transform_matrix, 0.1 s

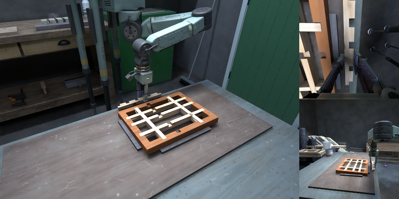R 459 -145 40, 0 0 -100, -97 26 0, 23. Base. Camera 1028 -672 538, -59 59 -55, 71 71 0
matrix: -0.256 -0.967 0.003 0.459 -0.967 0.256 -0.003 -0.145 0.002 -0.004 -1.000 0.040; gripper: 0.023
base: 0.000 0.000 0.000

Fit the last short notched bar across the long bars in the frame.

matrix: -0.281 -0.960 0.014 0.461 -0.960 0.281 0.001 -0.146 -0.005 -0.014 -1.000 0.071; gripper: 0.000
